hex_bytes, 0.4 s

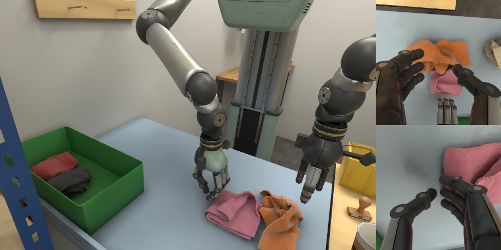R 88 462 516, 7 100 -5, 82 -8 -57, 4, tips 0 -12 145, 23 10 147, 0 10 147, -23 10 146. L 306 363 425, 0 100 0, -55 0 -83, 46, tips 0 32 145, 23 -31 147, 0 -31 147, -23 -31 147. Base. Camera 506, 2 44 90, 100 -5 0

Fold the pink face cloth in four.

80E9137AE8027FB88DF6F800800800800800800800800800800800800800800800800800800A2B800800800800800800800800800800800800800800800
